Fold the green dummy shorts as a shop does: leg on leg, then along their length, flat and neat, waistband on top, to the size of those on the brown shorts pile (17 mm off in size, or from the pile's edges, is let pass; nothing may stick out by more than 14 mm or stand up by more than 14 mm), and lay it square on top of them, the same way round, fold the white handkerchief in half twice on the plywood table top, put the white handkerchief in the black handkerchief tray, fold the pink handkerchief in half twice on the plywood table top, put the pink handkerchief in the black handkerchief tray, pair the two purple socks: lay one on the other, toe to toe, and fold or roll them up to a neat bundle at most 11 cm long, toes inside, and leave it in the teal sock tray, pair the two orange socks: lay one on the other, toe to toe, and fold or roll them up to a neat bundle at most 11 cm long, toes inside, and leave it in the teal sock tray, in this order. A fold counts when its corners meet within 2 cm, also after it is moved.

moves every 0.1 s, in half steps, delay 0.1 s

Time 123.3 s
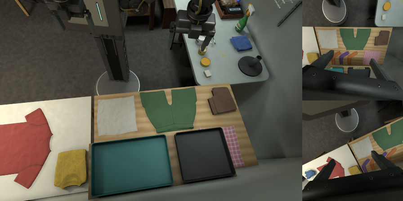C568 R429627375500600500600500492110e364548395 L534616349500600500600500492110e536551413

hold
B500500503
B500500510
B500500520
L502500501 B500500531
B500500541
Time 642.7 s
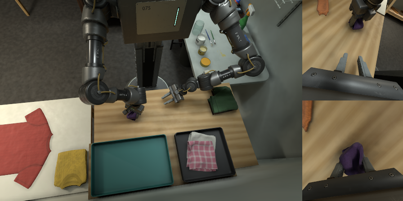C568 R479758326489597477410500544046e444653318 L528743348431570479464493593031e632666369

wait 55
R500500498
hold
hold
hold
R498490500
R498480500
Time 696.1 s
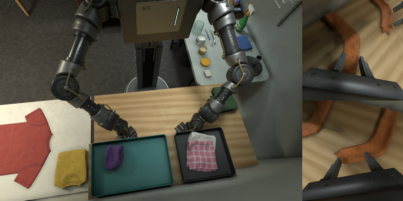C568 R482751277530589465424500435071e417647321 L544751283455581462434499576039e610660350

hold
hold
hold
hold
R498498499
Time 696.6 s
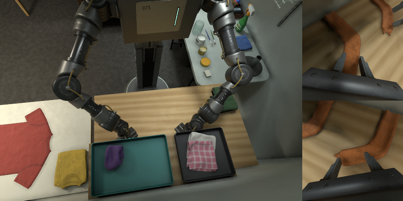C568 R482752276530588465425499434071e418648320 L544751283455581462434499575039e609660350

R497500497
hold
hold
hold
R502514493 L497514495
R502526485 L493528487
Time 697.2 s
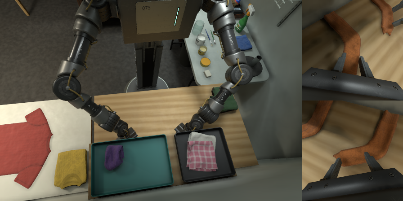C568 R482752275530588465425499434071e418648321 L544751283455581462434499575039e609660350

R502530485 L490532486
R501524487 L493524487
R500516494 L497518495
R500508498 L498512500
R500504502 L500506502
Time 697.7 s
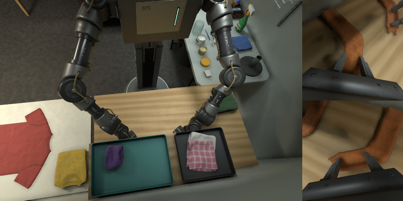C568 R482757272531588465425500434071e422652321 L543757280455581462434499575039e602664350

hold
hold
hold
R498504517500502500500e494498500 L500506500501500498497
R497504536500506502500e488496501 L500506500501500498504
R497504559502510501500e479500505 L500506500502500500505
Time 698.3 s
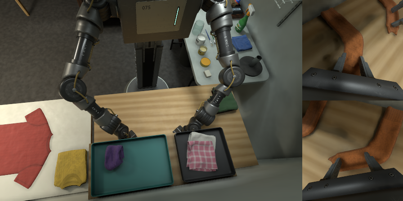C568 R482757273531588464424500435071e422652321 L543757280455581461434500575036e602664350

R497504575502512501500e475504508 L500506502500500500504
R499504583502512501500e479506507
R501504584503514503500 L500506502502500500497
R506504581505518503500 L500506502502500500500
R510504580507522502500 L502506500502500500495
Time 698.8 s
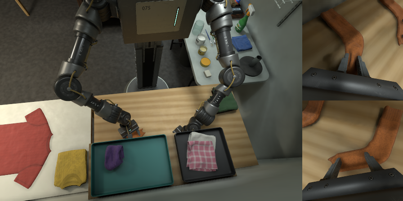C568 R482757291526589462418499443071e417653322 L543757280455581461434500575024e602665350

R514504579507526504500
R516506578507526504500 L502506500500500500496
R519504576507526504500
R518504572509526504500 L500506502501500498495
R521506567509526504500 L500506502501500498500
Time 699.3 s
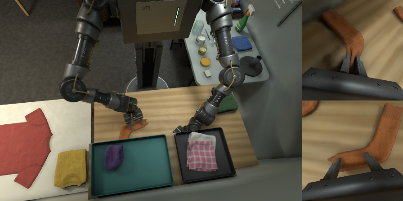C568 R486758310516591463408500461071e421658323 L543757280455580461434499575016e602665350

R522506562507528502500 L500506502502500500497
R521504559507528502500e563530504
R523504556509526502500e566526506 L502506500500500500495
R526504551509526502500
R525504549506528500500
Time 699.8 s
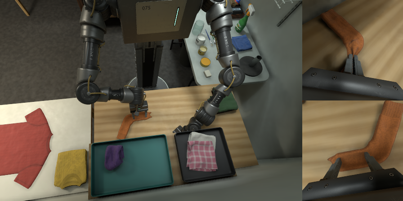C568 R491758325506594466401500483071e435666324 L543757280455581461434499575003e602665350

R525504547506528500500e572516506
R525504547506528500500e577502501
R524504543509526502500e574492499
R523504542510526499500e568486501
R523504542510526499500e560486501
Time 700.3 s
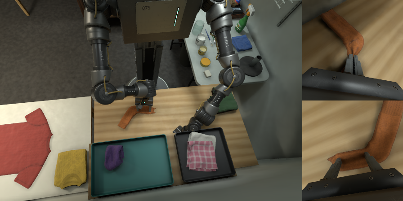C568 R497758337498596470400500506071e452668325 L543757280455580461434500575003e602665350

R522504538510526499500e554488503
R518504530508522500500e544490503
R514504521506516499500e530492503
hold
R503504505502504500500
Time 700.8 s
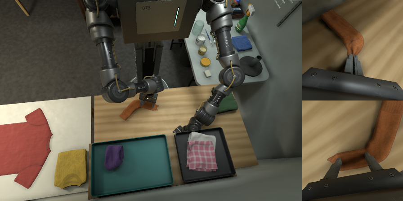C568 R502758345494597478403500525071e464665325 L543757280455580461434499575003e602665350

hold
hold
hold
R500494500500500500497e505490497 L501504510
R500486500e512478491 L502500522501502498500
R500478498e515468488 L502498532502504500500e526488504
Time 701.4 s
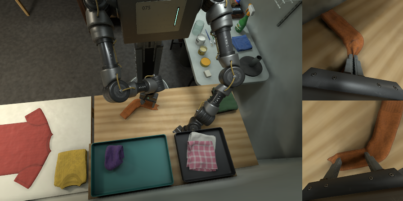C568 R502758346494597478404500527071e465664325 L543757280455581461434500575003e602664350

R501472498502500500494e515462488 L504494538500506500500
R502466491502498500500e512450482 L501492545500508502500
R501464481502496500496e507444480 L501494551499510502500
R503462464504496499500e490444478 L500494558499512502500
R505462449504494501495 L502494564499514502500
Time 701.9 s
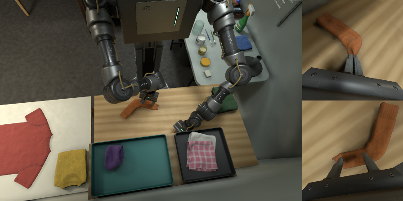C568 R503751344495598479403500525060e469653321 L543756290453580464438500579003e611662352

R507468440504494501500 L503492567499514502500
R509478438504494499497 L503494569499514504500
R516488432504494499500 L504492571499516504500
R525496429502494500496 L505492575499518504500
R537502426502492500500 L507492575499518502500
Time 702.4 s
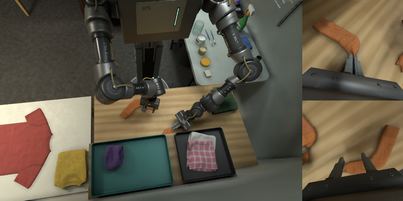C568 R505744329496598482402499520052e462644317 L544754307447579469448500586003e622661358

R548504428501492498496 L509492574499516502500
R552504431503492497500 L509492568499516504500
R551504439504492499500 L507494560499516504500
R545506451502492500500 L504496548499514502500
R541508460500494500500 L504496540500510502500
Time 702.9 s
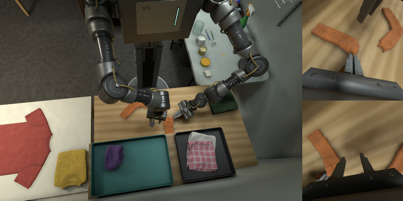C568 R516745311497599485401499514044e467643317 L546752325441577475461500592003e632660365

R541512467500494500500 L503496534500508502500
R540514471502496500496 L503496528500506502500
R540516477501496498500 L504498522500506502500
R539516484500496498500 L502498516500506502500
R525512494 L500500508500506500500
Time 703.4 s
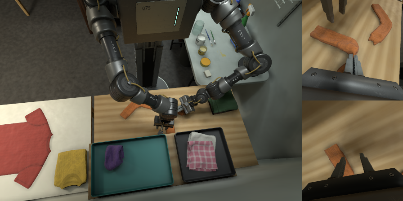C568 R526748303498599486400499509040e477645321 L548751333438576479467499595003e635659368

R510506498500498500500
hold
L498500500
hold
hold
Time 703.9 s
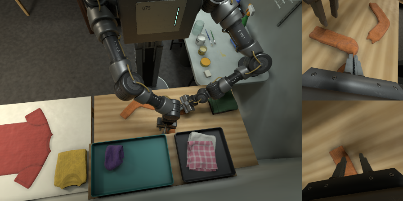C568 R529749302499599487400500507040e481646323 L548751334438576481470499595003e636659368

hold
hold
hold
L500500502
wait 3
R521506501500490500500
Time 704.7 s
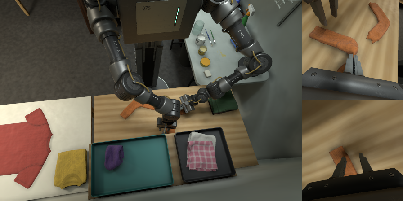C568 R529749302499599486400500507040e481646323 L548751334438576481470499595003e636659368

R541512500500478500500
R556516502500472500500
R554518501500474500500e548528535
R539528500500480500500e539542538
R522536496498486500500e528546536
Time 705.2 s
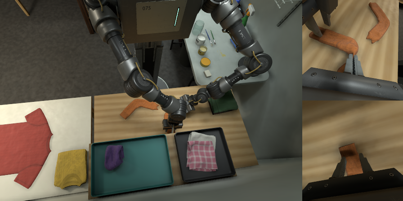C568 R540753302501599487401500489040e490650328 L548751334438576481470499595003e636659368

R507532496
R502522500
R502510500
hold
R500504500500500500495
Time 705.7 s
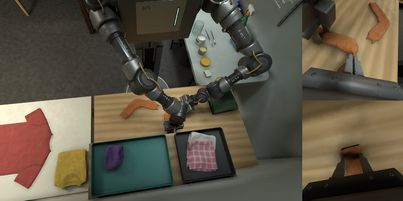C568 R542758301501599486401499485040e494657334 L548751334438576481470499595003e636659368

hold
R500504500500500500495
R498504500500500500497
hold
hold
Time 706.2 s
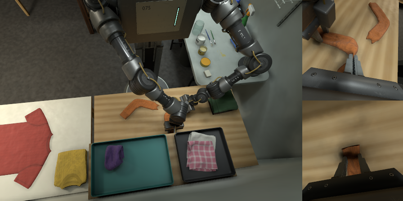C568 R542758301502599486401500484032e495657334 L548751334438576481470499595003e636659368

hold
R498504500500502500496
hold
hold
hold
R498504500500500500494
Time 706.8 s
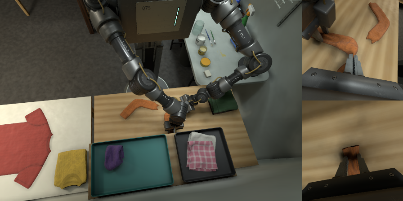C568 R542758301502599486401500485028e494657334 L548751334438576481470499595003e636659368

hold
hold
hold
R498504500500500500494
hold
hold
